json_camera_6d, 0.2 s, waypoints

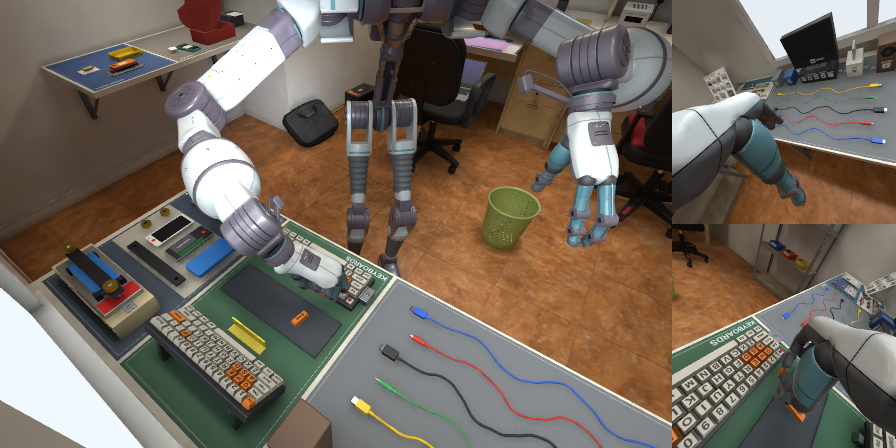R -30 154 802, 2 63 78, 96 22 -20, 1, tips 24 42 133, 27 72 136, 9 55 82. L 403 -27 642, 1 72 70, -8 -70 71, 119, tips 21 14 152, 30 -130 154, 6 -130 154. Base. Camera 722, -1 -72 -70
{"right": {"position": [-0.030, 0.154, 0.802], "rotation": [0.295, -0.748, 0.595, 0.955, 0.215, -0.203], "gripper": 0.001, "thumb": [0.024, 0.042, 0.133], "index": [0.027, 0.072, 0.136], "middle": [0.009, 0.055, 0.082]}, "left": {"position": [0.403, -0.027, 0.642], "rotation": [-0.997, 0.059, -0.051, -0.078, -0.695, 0.715], "gripper": 0.119, "thumb": [0.021, 0.014, 0.152], "index": [0.030, -0.130, 0.154], "middle": [0.006, -0.130, 0.154]}, "base": [0.000, 0.000, 0.000]}

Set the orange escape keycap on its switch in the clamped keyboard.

{"right": {"position": [0.008, 0.157, 0.801], "rotation": [0.558, -0.657, 0.506, 0.827, 0.390, -0.404], "gripper": 0.000, "thumb": [0.025, 0.047, 0.132], "index": [0.028, 0.068, 0.134], "middle": [0.009, 0.054, 0.082]}, "left": {"position": [0.403, -0.027, 0.642], "rotation": [-0.997, 0.060, -0.050, -0.078, -0.695, 0.715], "gripper": 0.119, "thumb": [0.021, 0.014, 0.152], "index": [0.030, -0.130, 0.154], "middle": [0.006, -0.130, 0.154]}, "base": [0.000, 0.000, 0.000]}
